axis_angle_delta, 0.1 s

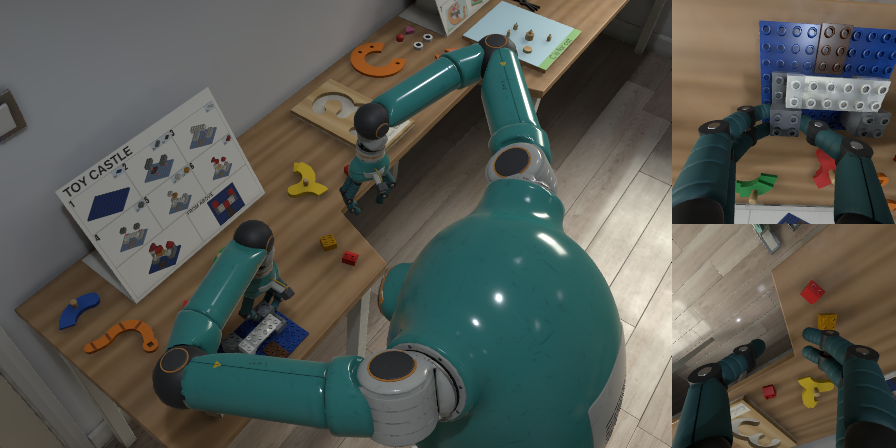R 366 -251 131, -1 0 -100, 61 79 0, 41, tips 0 -30 145, 12 28 147, -12 28 147. L 440 56 45, 0 0 -100, 12 99 0, 26, tips 0 23 145, 12 -20 147, -12 -20 146. Base. Camera -56 599 1195, 32 -55 -77, -86 -52 1

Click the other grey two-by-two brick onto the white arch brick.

right position: 0.0 0.0 0.0; thumb: 0.0 -0.1 0.0; index: 0.0 0.0 0.0; middle: 0.0 0.0 0.0
left position: -0.1 -0.1 -0.5; rotation: -0.31 0.54 -0.78 0.1; gripper: 1.1; thumb: 0.0 -2.3 -0.9; index: 0.0 1.8 -0.7; middle: 0.0 1.8 -0.7
base: 0.0 0.0 0.0
